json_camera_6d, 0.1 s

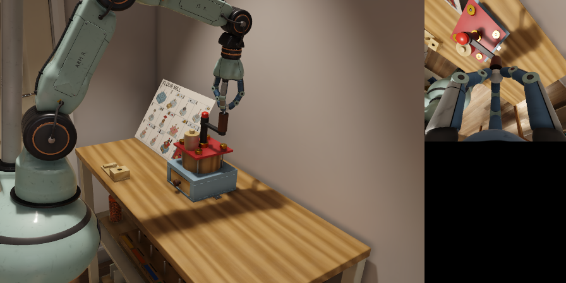R 38 -113 1173, -11 90 43, 71 37 -60, 18, tips 0 -15 146, 16 9 146, -15 9 146. Base. Camera 641, 5 -93 -36
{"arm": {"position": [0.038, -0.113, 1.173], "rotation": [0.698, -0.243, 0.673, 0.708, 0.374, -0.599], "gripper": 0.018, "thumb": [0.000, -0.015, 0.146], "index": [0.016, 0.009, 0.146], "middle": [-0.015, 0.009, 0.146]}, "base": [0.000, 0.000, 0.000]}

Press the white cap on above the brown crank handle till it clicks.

{"arm": {"position": [0.038, -0.108, 1.175], "rotation": [0.700, -0.243, 0.671, 0.706, 0.377, -0.600], "gripper": 0.003, "thumb": [0.000, -0.005, 0.142], "index": [0.003, 0.003, 0.139], "middle": [-0.001, 0.002, 0.139]}, "base": [0.000, 0.000, 0.000]}
